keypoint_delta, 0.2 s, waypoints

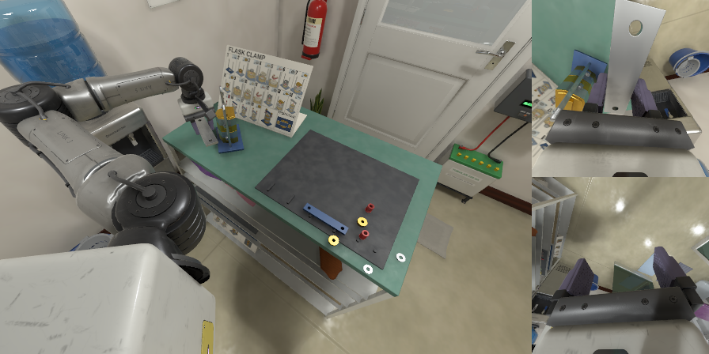R 357 375 -369, 0 100 0, 12 0 -99, 94. L -210 468 569, 5 100 -5, -89 2 -45, 40. Base. Head 83 53. Camera 675, 0 80 61, 100 0 0

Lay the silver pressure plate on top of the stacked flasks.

R500500501 L478472548529500523459502484 B500500500 E500500
